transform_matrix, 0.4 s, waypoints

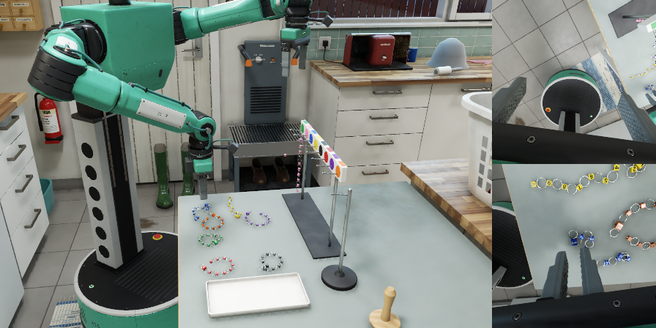R 525 -221 43, 0 1 -100, 69 -73 -1, 15. L 652 99 359, 0 0 -100, 0 -100 0, 110. Camera 1166 -1086 640, -45 78 -42, 87 50 1
right matrix: 0.726 0.687 0.002 0.525 0.687 -0.726 0.012 -0.221 0.010 -0.007 -1.000 0.043; gripper: 0.015
left matrix: 1.000 0.001 0.002 0.652 0.001 -1.000 -0.002 0.099 0.002 0.002 -1.000 0.359; gripper: 0.110

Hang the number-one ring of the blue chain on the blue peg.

right matrix: 0.730 0.671 -0.129 0.529 0.663 -0.741 -0.101 -0.220 -0.163 -0.012 -0.986 0.025
left matrix: 1.000 0.001 0.001 0.652 0.001 -1.000 -0.001 0.099 0.001 0.001 -1.000 0.359
